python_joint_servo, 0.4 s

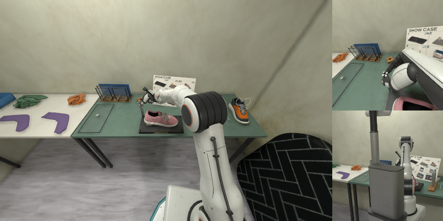R joints -28 33 90 73 21 -37, 691 486 189, -9 70 -71, 99 12 -1, 4, tips 21 49 177, 22 84 178, 9 64 89, -14 61 79, -31 60 72. Torso joints 491. Base. Camera 24 171 763, 72 12 -68, 16 -99 0
arm.servo_j([-0.485, 0.577, 1.573, 1.272, 0.375, -0.652])
arm.gripper.move(0.004)
arm.move_thumb(0.021, 0.049, 0.177)
arm.move_index(0.022, 0.084, 0.178)
arm.move_middle(0.009, 0.064, 0.089)
arm.move_ring(-0.014, 0.061, 0.079)
arm.move_little(-0.031, 0.060, 0.072)
torso.move(0.491)
base.move(0.000, 0.000, 0.000)

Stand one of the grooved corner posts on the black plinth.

arm.servo_j([-0.484, 0.588, 1.576, 1.312, 0.372, -0.694])
arm.gripper.move(0.000)
arm.move_thumb(0.023, 0.061, 0.173)
arm.move_index(0.023, 0.072, 0.174)
arm.move_ring(-0.015, 0.061, 0.079)
arm.move_little(-0.031, 0.059, 0.072)
